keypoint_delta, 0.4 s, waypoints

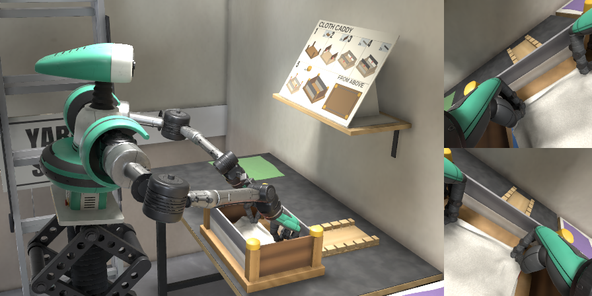R 187 791 1379, -10 99 9, 92 5 39, 0, tips 12 45 120, 22 41 122, 5 57 122, -10 43 56, -22 42 51. L 124 791 1533, 0 99 -12, -93 -4 -37, 0, tips 16 -34 123, 22 -42 123, 4 -44 124, -10 -43 56, -22 -42 51. Base. Camera 1660, 1 34 94, 100 -2 0

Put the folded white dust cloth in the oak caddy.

R500500500473498488527501511t504477505i502526503m501513503r500498507l501498505 L500499500473500489527502511t499511502i503473503m502474501r500502508l500502506 B500500500
